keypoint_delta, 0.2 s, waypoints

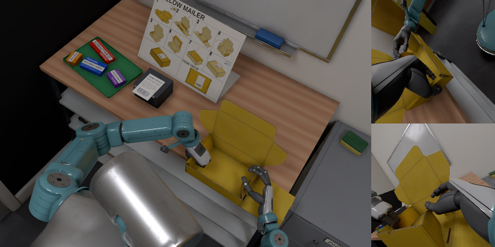R 256 1170 553, -73 10 67, 63 -27 73, 32, tips 25 46 122, 21 84 125, 9 102 124. L 85 1187 632, -14 95 29, -82 -27 51, 8, tips 16 -29 124, 16 -61 124, 6 -43 70. Base. Camera 1991, 4 83 55, 100 -4 0

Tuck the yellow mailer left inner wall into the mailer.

R501507502502498501496503495t499500500i500500500m494498500 L511515498481491505466491515t501489497i501506498m500500500
